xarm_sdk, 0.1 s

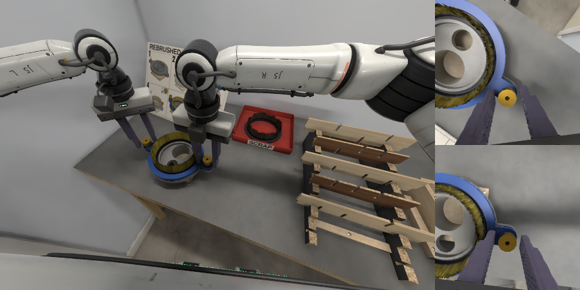R 390 58 96, 0 0 -100, -26 -96 0, 40. L 446 267 95, 0 0 -100, -44 90 0, 40. Base. Head 5 49. Camera 148 7 446, 65 6 -76, 9 -100 0
right.set_servo_cartesian([390.0, 58.3, 95.8, -180.0, -0.1, -15.3])
right.set_gripper_position(267)
left.set_servo_cartesian([446.0, 267.4, 95.5, -180.0, -0.2, -153.9])
left.set_gripper_position(267)
base.move(0.0, 0.0, 0.0)
head.move(5.1, 49.1)

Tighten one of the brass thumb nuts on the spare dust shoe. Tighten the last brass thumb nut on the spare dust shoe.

right.set_servo_cartesian([390.1, 57.2, 120.8, -179.9, -0.1, -15.4])
left.set_servo_cartesian([445.5, 268.9, 123.5, -180.0, -0.2, -153.9])
head.move(5.0, 49.1)
